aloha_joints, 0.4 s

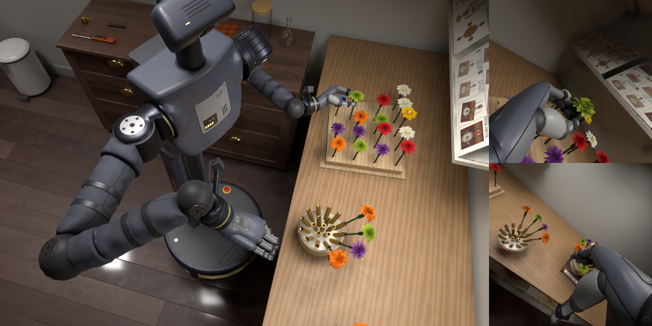R joints 91 70 -66 128 -93 77 -150, 442 -220 1240, 0 -1 -100, 87 49 0, 96, tips 15 -12 123, 21 106 124, 4 106 125, -13 107 122, -28 104 102. L joints -40 23 8 130 116 67 -7, 343 484 1053, 93 36 -10, 36 -93 -5, 5, tips 15 -38 124, 24 -59 125, 7 -57 125, -10 -43 56, -22 -42 51. Torso joints 818. Base. Camera 650 -461 2076, -36 40 -84, 75 66 -1
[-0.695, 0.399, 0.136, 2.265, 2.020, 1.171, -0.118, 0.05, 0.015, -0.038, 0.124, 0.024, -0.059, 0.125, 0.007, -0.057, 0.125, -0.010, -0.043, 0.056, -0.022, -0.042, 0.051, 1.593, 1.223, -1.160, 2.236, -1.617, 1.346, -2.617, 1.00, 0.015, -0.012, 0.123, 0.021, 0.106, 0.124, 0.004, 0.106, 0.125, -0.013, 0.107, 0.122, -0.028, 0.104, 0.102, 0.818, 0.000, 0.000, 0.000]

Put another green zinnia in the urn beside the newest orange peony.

[-0.586, 0.524, 0.022, 2.321, 2.132, 1.017, -0.222, 0.00, 0.016, -0.048, 0.120, 0.023, -0.055, 0.124, 0.006, -0.051, 0.122, -0.011, -0.042, 0.057, -0.022, -0.042, 0.051, 1.593, 1.222, -1.160, 2.235, -1.617, 1.346, -2.617, 1.00, 0.015, -0.012, 0.123, 0.021, 0.106, 0.124, 0.004, 0.106, 0.125, -0.013, 0.107, 0.122, -0.028, 0.104, 0.102, 0.818, 0.000, 0.000, 0.000]
